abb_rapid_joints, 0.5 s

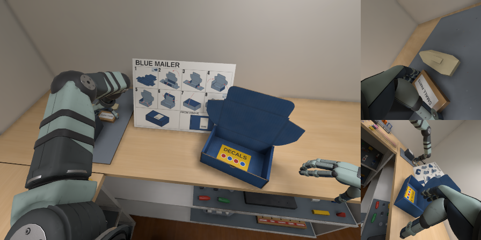R joints 147 63 28 114 19 -38 -98, 443 -204 985, 7 25 -97, 25 93 26, 81, tips 12 -10 103, 18 89 104, 3 89 106, -11 90 102. L joints 113 42 13 60 63 -11 29, 452 618 840, -1 0 -100, 25 -97 0, 81, tips 12 18 99, 18 -91 103, 3 -84 105, -10 -86 102. Torso joints 681. Base. Head 28 47. Camera 125 38 1414, 60 32 -73, 47 -88 0
T_ROB_R: MoveAbsJ [147.3,63.5,28.3,113.7,19.5,-37.9,-98.1], vmax, fine, tool0;
T_ROB_R: g_MoveTo 80.6;
T_ROB_R: Set_thumb [12.2,-9.9,103.4];
T_ROB_R: Set_index [17.5,88.9,104.3];
T_ROB_R: Set_middle [3.1,89.5,105.7];
T_ROB_R: Set_ring [-10.7,89.6,102.1];
T_ROB_L: MoveAbsJ [113.3,42.3,13.1,60.1,63.0,-11.5,29.3], vmax, fine, tool0;
T_ROB_L: g_MoveTo 80.6;
T_ROB_L: Set_thumb [12.2,17.6,99.2];
T_ROB_L: Set_index [17.5,-91.3,103.4];
T_ROB_L: Set_middle [3.3,-84.2,104.9];
T_ROB_L: Set_ring [-10.2,-86.4,102.1];
Set_torso [681.0];
Set_base [0.0,0.0,0.0];
Set_head [27.9,47.0];

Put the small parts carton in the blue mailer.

T_ROB_R: MoveAbsJ [147.2,63.4,28.3,113.8,19.5,-37.8,-98.1], vmax, fine, tool0;
T_ROB_R: Set_thumb [12.3,-10.2,103.5];
T_ROB_R: Set_index [17.4,88.9,104.9];
T_ROB_R: Set_middle [3.2,89.7,105.7];
T_ROB_R: Set_ring [-11.0,89.7,102.1];
T_ROB_L: MoveAbsJ [113.5,42.5,13.1,60.4,63.0,-11.4,29.4], vmax, fine, tool0;
T_ROB_L: g_MoveTo 71.8;
T_ROB_L: Set_thumb [12.6,3.1,104.0];
T_ROB_L: Set_index [17.5,-80.3,107.2];
T_ROB_L: Set_middle [3.2,-76.8,105.3];
T_ROB_L: Set_ring [-10.2,-84.4,102.1];
Set_base [0.1,0.1,0.0];
